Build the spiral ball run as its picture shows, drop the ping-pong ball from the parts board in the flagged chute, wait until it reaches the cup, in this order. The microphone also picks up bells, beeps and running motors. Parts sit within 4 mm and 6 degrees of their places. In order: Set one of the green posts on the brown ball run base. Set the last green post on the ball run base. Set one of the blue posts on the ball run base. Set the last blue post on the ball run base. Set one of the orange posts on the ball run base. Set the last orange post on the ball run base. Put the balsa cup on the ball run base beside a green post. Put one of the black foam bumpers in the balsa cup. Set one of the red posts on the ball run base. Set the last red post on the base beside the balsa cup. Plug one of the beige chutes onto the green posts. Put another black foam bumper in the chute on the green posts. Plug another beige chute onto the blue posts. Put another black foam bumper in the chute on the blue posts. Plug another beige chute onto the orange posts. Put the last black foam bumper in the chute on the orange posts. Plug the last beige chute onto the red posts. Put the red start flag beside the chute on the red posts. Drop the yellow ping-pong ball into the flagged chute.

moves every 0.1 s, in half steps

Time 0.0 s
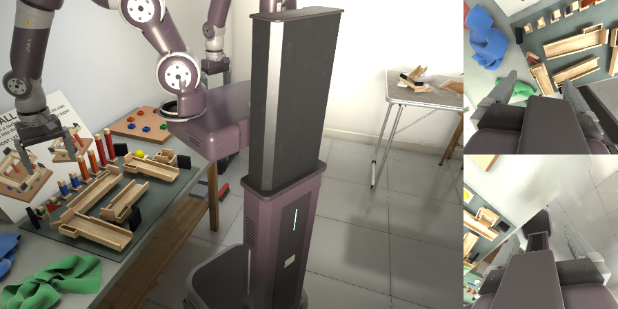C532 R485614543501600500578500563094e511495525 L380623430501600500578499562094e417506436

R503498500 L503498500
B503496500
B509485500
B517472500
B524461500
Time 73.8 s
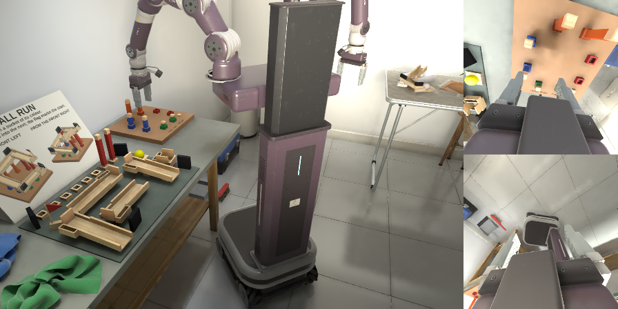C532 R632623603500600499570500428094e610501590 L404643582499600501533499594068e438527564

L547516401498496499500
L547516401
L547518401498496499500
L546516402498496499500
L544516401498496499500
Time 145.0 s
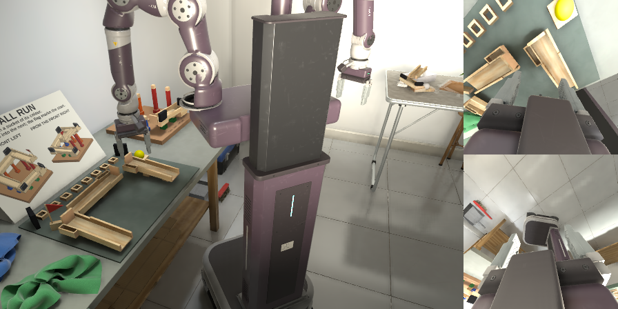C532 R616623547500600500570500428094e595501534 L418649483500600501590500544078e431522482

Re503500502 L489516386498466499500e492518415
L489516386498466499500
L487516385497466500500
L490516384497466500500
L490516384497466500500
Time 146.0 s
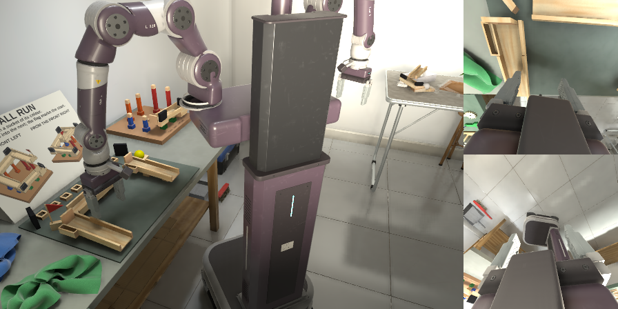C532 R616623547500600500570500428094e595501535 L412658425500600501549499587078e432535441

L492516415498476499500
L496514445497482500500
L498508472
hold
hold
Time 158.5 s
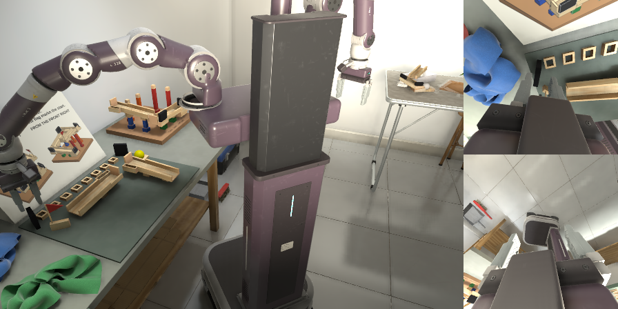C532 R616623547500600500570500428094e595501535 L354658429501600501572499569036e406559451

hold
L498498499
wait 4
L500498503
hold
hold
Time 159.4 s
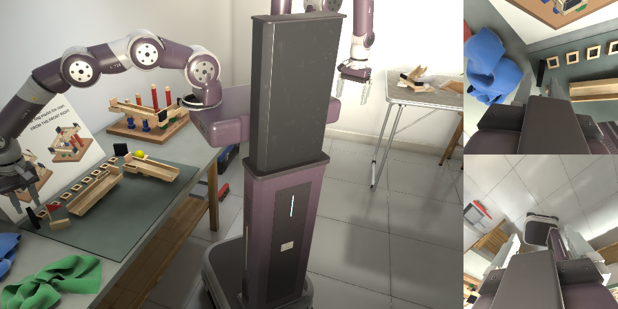C532 R616623547500600500570500428094e595501535 L353658428500600500573500569036e406560450

L502498501
hold
L502502501500498500500
L503512500500496500500
L502522497500494500500
L501526498
L500528500
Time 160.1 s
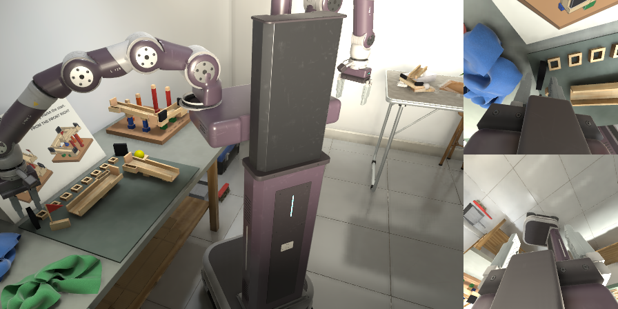C532 R616623547500600500570500428094e595501535 L354663428500600500571500571036e406564449

L502528501
L502522501
L502510501
hold
hold
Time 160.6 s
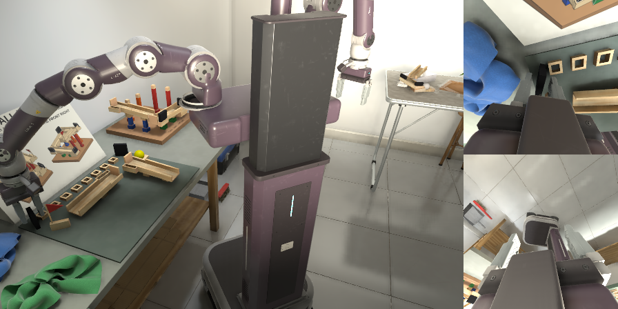C532 R616623547500600500570500428094e595501535 L354667428500600500571500571036e405568449

L500498500500500500464
hold
hold
hold
L502490501
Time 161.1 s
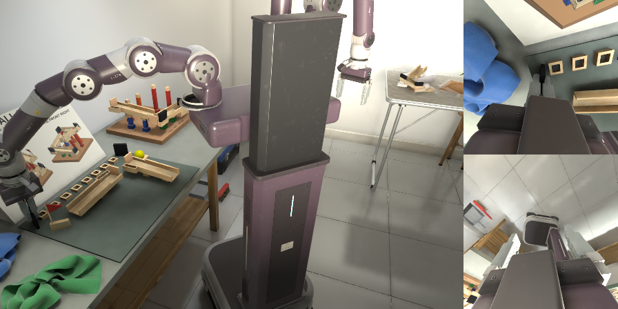C532 R616623547500600500570500428094e595501535 L354667428500600501571499571008e405569449

L502474501
L502460501
L503456502
L503464502
L502480501
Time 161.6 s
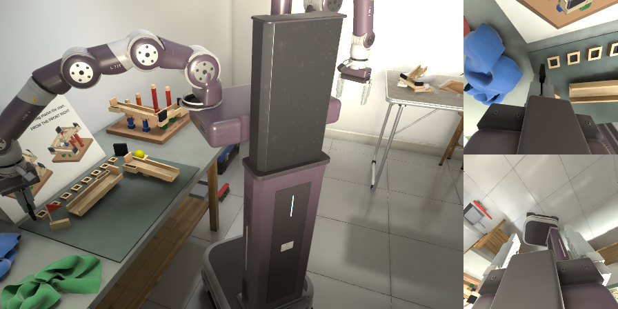C532 R616623547500600500570500428094e595501535 L354659428500600500571500571007e406561450

hold
hold
hold
R502498501 L500496503
R502488501e500486500 L500484503e500488503
R502470501e497472498 L502468501e502472501
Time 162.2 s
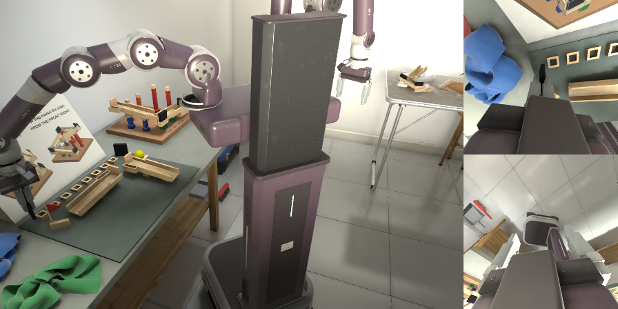C532 R616622547500600500570500428094e595500534 L354658428500600501571499571007e406560450

R502456501e491460496 L500454500e502458501
R502458501e491462496 L502456501e502458501
R502464501e497466498 L502462501e502466501
R502468501e500468500 L502466501e500470500
R500470503e502470501 L502468501e499470502
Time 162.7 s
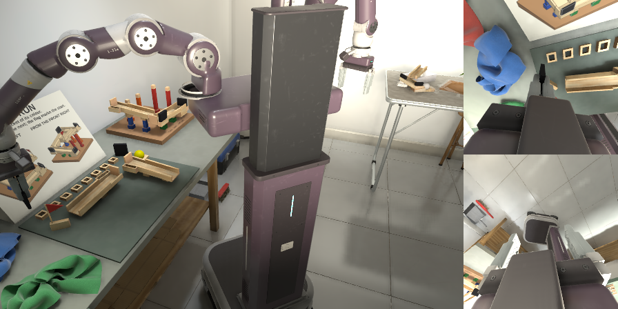C532 R616611547500600500570500428094e593490533 L354647428500600500571500571007e406550450

R500472503e503470502 L502470501e499470502
R502470501e502468501 L502468501e499468502
R502468501e500468500 L502466501e499468502
R502468501e500468500 L500464500e502468501
R502474501e505472504 L500470500e499472502
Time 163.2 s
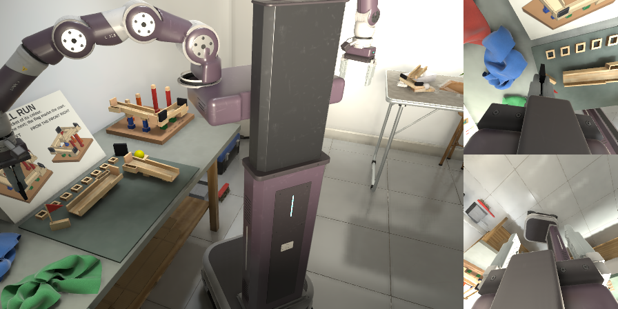C532 R616603547500600500570500428094e593482534 L354639428500600500571500571007e406542450

R502486501e511480505 L502484501e499484502
hold
hold
hold
hold
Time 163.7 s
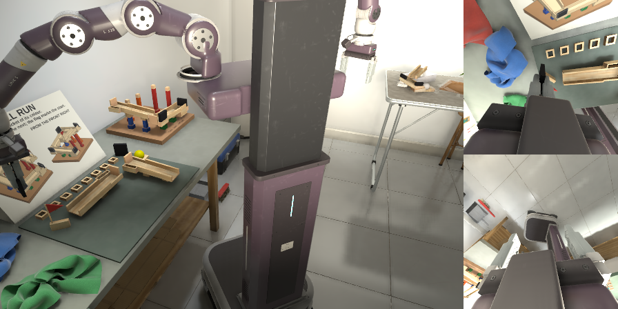C532 R616601547500600500570500428094e595480534 L354637428500600500571500571007e406540450

hold
B504497500
B511491500
B519483500
L503494510497500500500 B526477500
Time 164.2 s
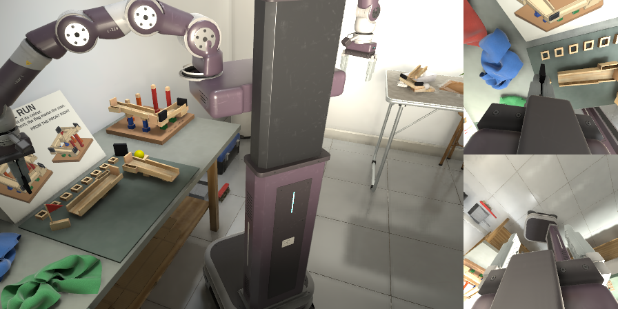C532 R618601553500600500570500428094e597480540 L356638434500600501571499571007e408539455

B533471500
B539466499
B545461499
B549457500
B551455500
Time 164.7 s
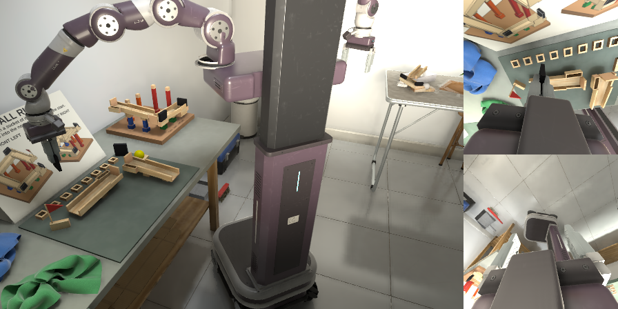C532 R627601582500600500570500428094e605480566 L365638463500600500571500571007e417539482

B553454499
B553454499
B552455500
B550456500
B547459499
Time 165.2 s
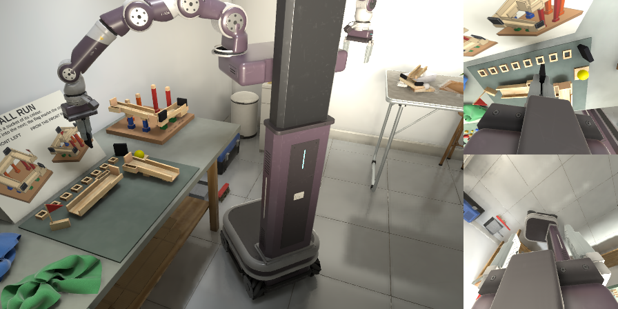C532 R639601617500600499570500428094e616480601 L376637498500600500571500571007e428540517

B543463499
B538468500
B531473500
B523479500
B515486500
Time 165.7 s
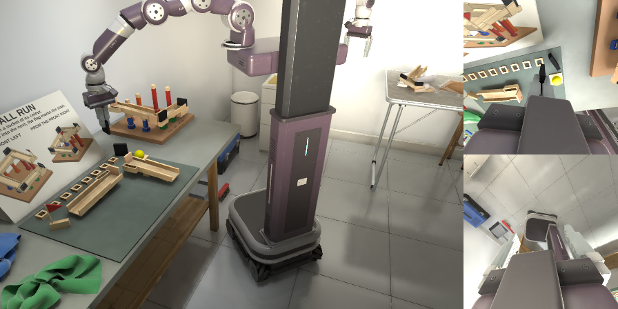C532 R646602638500600499570500428094e624480624 L383637520500600499571500571007e435540540

B508494500
hold
hold
hold
hold
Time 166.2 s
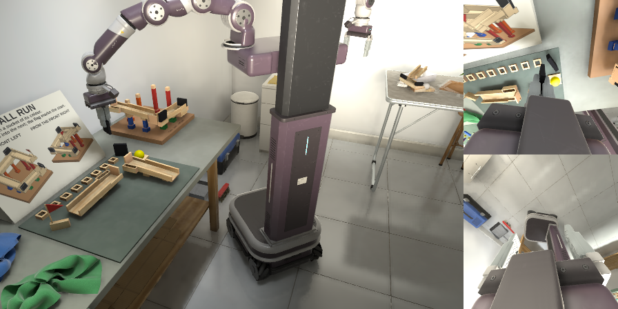C532 R646601638500600500570500428094e625480626 L383638521500600500571500571007e436540542

hold
L500484517500498500500
L495472534500494500500
L488472561500488500500
L483478584500482500500
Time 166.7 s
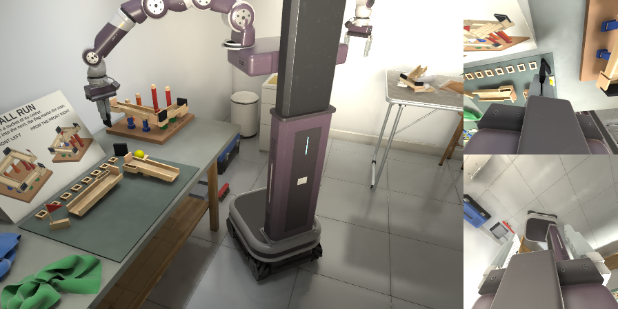C532 R646601639500600500570500428094e625480626 L381633530500600500566500575007e435535546

L483482599500480500500
L480484602502480501500
L480484602502480501500
L482484600503480500500
L482482600503480500500
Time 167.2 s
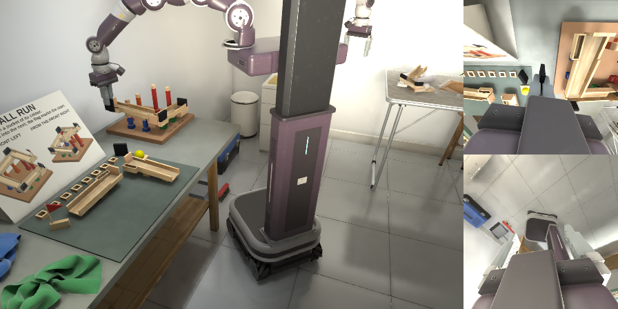C532 R646601639500600500570500428094e625480626 L376629556500600500551500586007e433531561

L482486600502480501500
L481494598500480500500
L483506589500482500500
L488522561502488501500
L494532528
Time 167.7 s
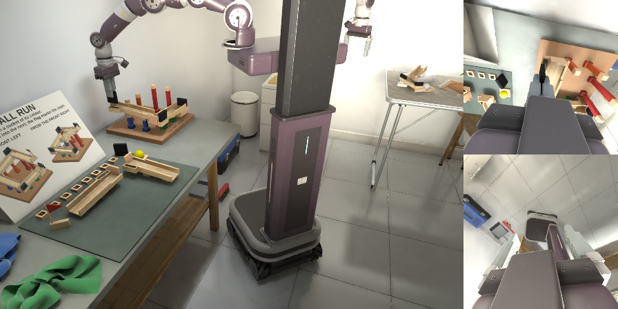C532 R646601639500600499570500428094e625480626 L372631576500600499538500593007e431535574

L498524506
hold
hold
hold
hold
